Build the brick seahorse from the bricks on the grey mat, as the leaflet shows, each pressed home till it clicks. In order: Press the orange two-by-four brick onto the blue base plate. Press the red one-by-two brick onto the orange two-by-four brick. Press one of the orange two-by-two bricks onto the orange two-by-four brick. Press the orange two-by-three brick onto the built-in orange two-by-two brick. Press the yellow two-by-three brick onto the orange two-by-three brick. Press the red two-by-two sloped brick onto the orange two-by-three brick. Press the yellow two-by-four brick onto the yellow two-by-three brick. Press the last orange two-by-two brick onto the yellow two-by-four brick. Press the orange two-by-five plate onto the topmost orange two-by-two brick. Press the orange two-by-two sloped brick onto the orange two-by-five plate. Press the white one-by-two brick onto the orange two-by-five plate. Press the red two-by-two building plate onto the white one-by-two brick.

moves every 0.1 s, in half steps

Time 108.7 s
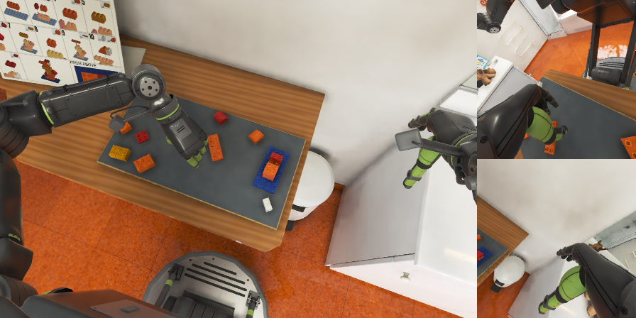C569 R577625303500600500531500595096t515488623i521606624m504606625r487607622l472604602e596622224 L465681322500600500435500576026t515482624i515425625m506457574r490459566l478461560e387625311

L393506507499522503500r500501500e443496475
L396508508500522500500e448496474
L400510507498520501500
L414510508498516501500
L434512505501510502500
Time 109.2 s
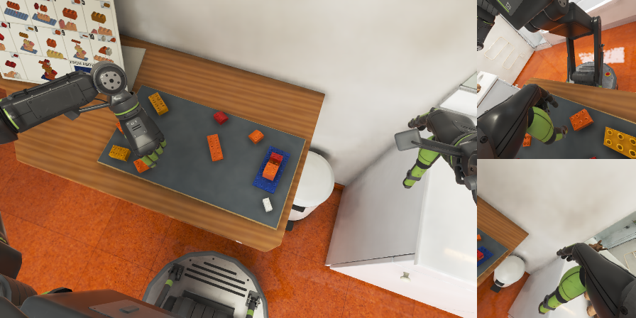C569 R577625303500600500531500595096t515488623i521606624m504606625r487607622l472604602e596622224 L439684325500600500449500586026t515482624i515425625m506457574r490460566l479461560e373624304

L454514503501506502500
L472512501
L487506499
hold
hold
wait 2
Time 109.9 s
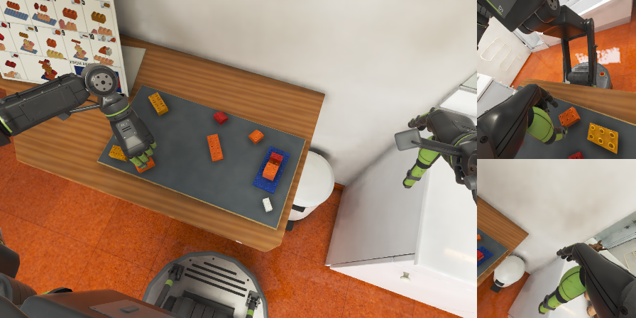C569 R577625303500600500531500595096t515488623i521606624m504606625r487607622l472604602e596622224 L434686325500600500451500587026t515482624i515425625m506457574r490460566l479461560e370625302

hold
L502500499
hold
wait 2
L502502499
L504508500
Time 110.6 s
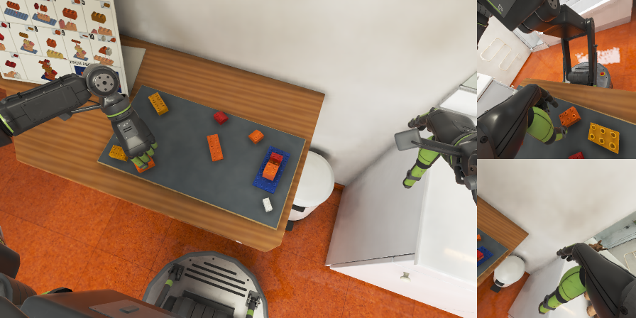C569 R577625303500600500531500595096t515488623i521606624m504606625r487607622l472604602e596622224 L435687325500600500451500587026t515482624i515425625m506457574r490460566l479461560e370625302

L504512500500498500500
L503516501
L502520499
L501524497
L499526498
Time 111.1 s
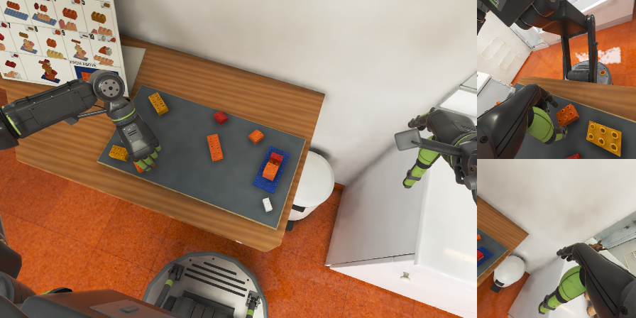C569 R577625303500600500531500595096t515488623i521606624m504606625r487607622l472604602e596622224 L435693325500600500450500587026t515482624i515425625m506457574r490460566l479461560e372627303

L499522498
L499516498
L499510498
hold
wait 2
L499500498t500495500i500505500
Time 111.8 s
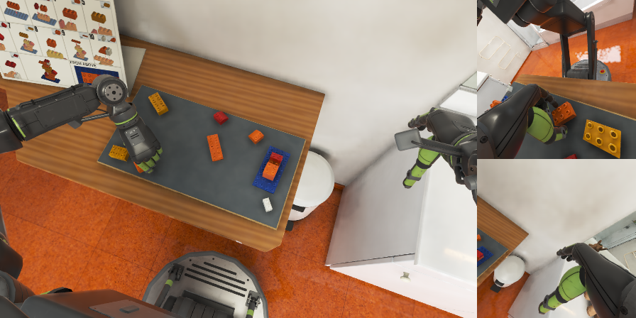C569 R577625303500600500531500595096t515488623i521606624m504606625r487607622l472604602e596622224 L435697325500600500450500587026t515482624i515425625m506457574r490460566l479461560e372629303

L499502498
L499502498i500505500
Lt500497500i500505500
Lt500497500i500505500
Lt500497500i500506500
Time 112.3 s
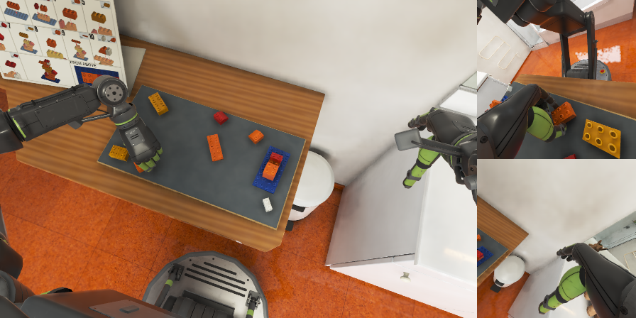C569 R577625303500600500531500595096t515488623i521606624m504606625r487607622l472604602e596622224 L435697325500600500450500587017t515476624i515432626m506457574r490460566l479461560e372629303

Lt500499500i500502500
Lt500493499i501508498m500500499r500500499l500500499
L500492500t501487497i502514496m500500497r500500497l501500497
L500482500t501483496i502517495e499488503
L499470498m500500497r500500497l501499497e497482502
L499464498t501482496i503517495m500500497r500500497
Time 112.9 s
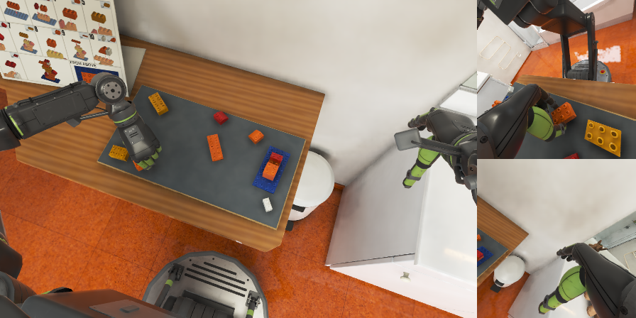C569 R577625303500600500531500595096t515488623i521606624m504606625r487607622l472604602e596622224 L435694325500600500450500587015t515476624i515434625m507457571r490460563l479461556e372627303

L499464498t502482495m500500497r500500497l500500498
L499470498m500500497r500500497l500500498
L499482498
Lm500500497r500499498l500499498
hold
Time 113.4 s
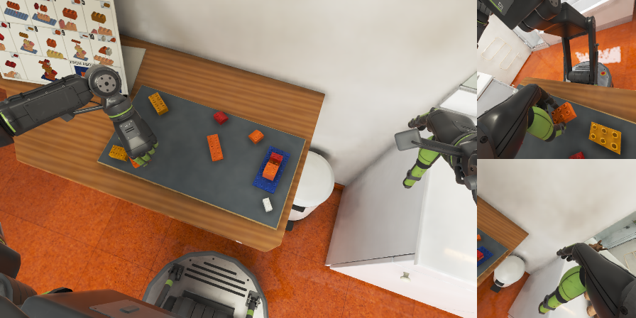C569 R577625303500600500531500595096t515488623i521606624m504606625r487607622l472604602e596622224 L435688325500600500450500587015t515475624i515434625m507457566r490460559l479460553e371625302

Lm500500497r500499498l500499498
L503498498
L521488496499494498500
L543478493499486498500m500499499r499499499l500499499
L573474491500478500500
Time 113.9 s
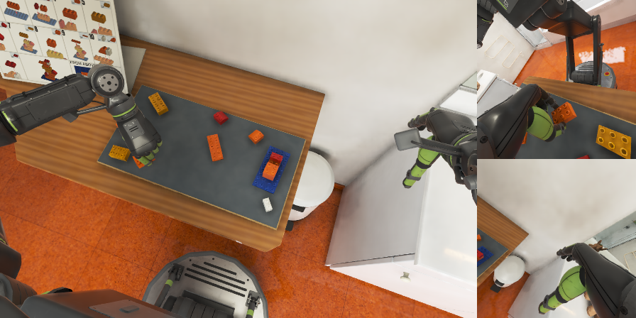C569 R577625303500600500531500595096t515488623i521606624m504606625r487607622l472604602e596622224 L440686325500600500446500584015t515475624i515434625m507456563r490459556l478459551e372625303

L598474489500474500500e543498527
L611478488502474499500m500499500r500498500e553496530
L611482488502476499500e557498530
L611486488502476499500e564498530
L609488489499476498500
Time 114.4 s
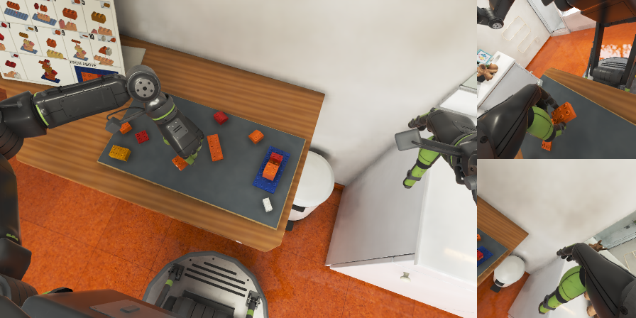C569 R577625303500600500531500595096t515488623i521606624m504606625r487607622l472604602e596622224 L468681322499600500428500570015t515475624i515434625m507455563r490457556l478458551e387625311

L611488488501476497500
L610490486501476497500
L611492488502478499500e583496518
L612494489502478499500e588492515
L608496490502478499500e586494508
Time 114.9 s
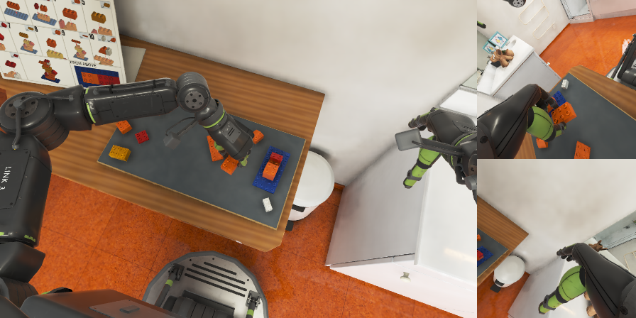C569 R577625303500600500531500595096t515488623i521606624m504606625r487607622l472604602e596622224 L499679319500600500415500553015t515475624i515434625m507455563r490457556l478458551e408624316

L602500489501478497500e583496503
L591506489501484497500
L571510492502490499500
L540516496502494499500
L515520497
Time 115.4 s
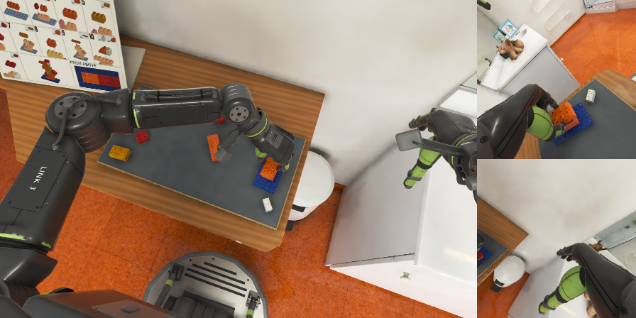C569 R578625303500600500531500595096t515488623i521606624m504606625r487607622l472604602e596622224 L521682317500600500409500541015t515475624i515434625m507455563r490457556l478458551e427625316

L500518500
L497510499
L497502499
hold
hold
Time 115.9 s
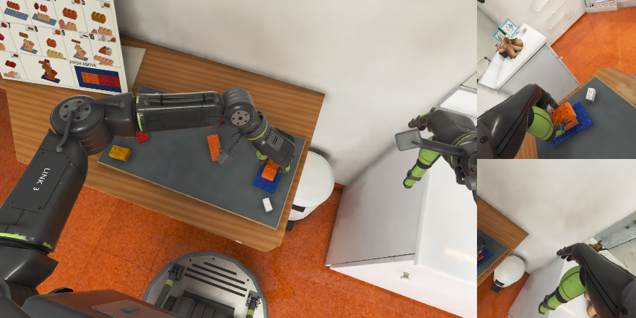C569 R577625303500600500531500595096t515488623i521606624m504606625r487607622l472604602e596622224 L521685317500600500409500541015t515475624i515434625m507455563r490457556l478458551e427626316

hold
hold
L494498499
hold
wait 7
L497502499
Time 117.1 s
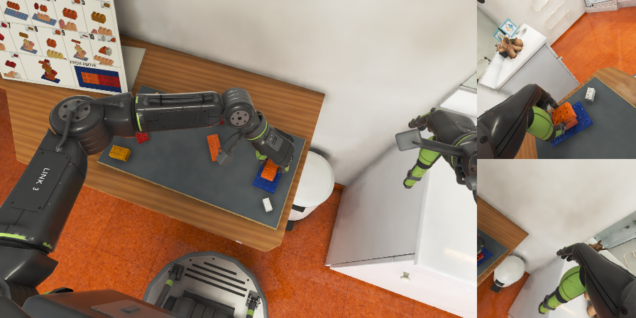C569 R577625303500600500531500595096t515488623i521606624m504606625r487607622l472604602e596622224 L521685317500600500409500541015t515475624i515434625m507455563r490457556l478458551e427626316

L497504499
hold
L499500498
hold
hold
